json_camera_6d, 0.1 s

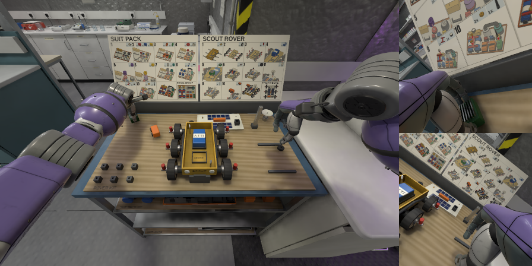R 231 3 413, 0 71 70, -2 -70 71, 19, tips 15 24 124, 16 71 125, 7 44 74, -10 40 66. L -333 -85 723, -5 65 76, 51 67 -54, 40, tips 15 -21 124, 23 -75 125, 6 -75 125, -9 -41 61. Base. Head 0 45. Camera 1322, 0 -71 -70
{"right": {"position": [0.231, 0.003, 0.413], "rotation": [-1.000, 0.013, -0.011, -0.017, -0.701, 0.713], "gripper": 0.019, "thumb": [0.015, 0.024, 0.124], "index": [0.016, 0.071, 0.125], "middle": [0.007, 0.044, 0.074], "ring": [-0.010, 0.040, 0.066]}, "left": {"position": [-0.333, -0.085, 0.723], "rotation": [0.858, -0.359, 0.367, 0.511, 0.673, -0.536], "gripper": 0.040, "thumb": [0.015, -0.021, 0.124], "index": [0.023, -0.075, 0.125], "middle": [0.006, -0.075, 0.125], "ring": [-0.009, -0.041, 0.061]}, "base": [0.000, 0.000, 0.000], "head": [0.001, 0.780]}

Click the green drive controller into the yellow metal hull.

{"right": {"position": [0.230, 0.003, 0.413], "rotation": [-1.000, 0.013, -0.011, -0.017, -0.701, 0.713], "gripper": 0.019, "thumb": [0.015, 0.024, 0.124], "index": [0.016, 0.071, 0.125], "middle": [0.007, 0.044, 0.074], "ring": [-0.010, 0.040, 0.066]}, "left": {"position": [-0.333, -0.085, 0.724], "rotation": [0.858, -0.359, 0.367, 0.511, 0.673, -0.535], "gripper": 0.025, "thumb": [0.018, -0.050, 0.115], "index": [0.022, -0.059, 0.122], "middle": [0.006, -0.060, 0.121], "ring": [-0.010, -0.041, 0.058]}, "base": [0.000, 0.000, 0.000], "head": [0.002, 0.780]}
